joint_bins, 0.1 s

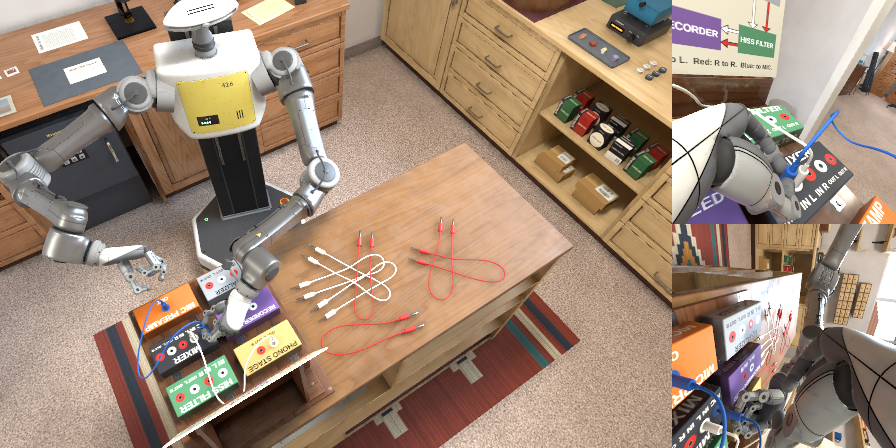R joints 47 71 -30 104 121 -52 -107, 672 -261 188, 74 38 -55, -46 89 0, 12, tips 17 31 122, 18 71 124, 7 47 80, -11 43 71. L joints 68 16 -57 67 64 -35 69, 775 -174 85, -15 -80 -58, -99 15 5, 0, tips 18 -40 122, 19 -63 124, 7 -49 68, -11 -47 60. Torso joints 674. Base. Camera 1316 14 1288, -53 17 -83, 28 96 2

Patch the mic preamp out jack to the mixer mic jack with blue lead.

128 128 128 128 128 128 128 29 128 128 128 128 128 128 128 128 128 128 128 128 128 127 128 127 127 129 128 0 128 127 127 128 129 127 128 128 128 128 128 128 128 128 128 128
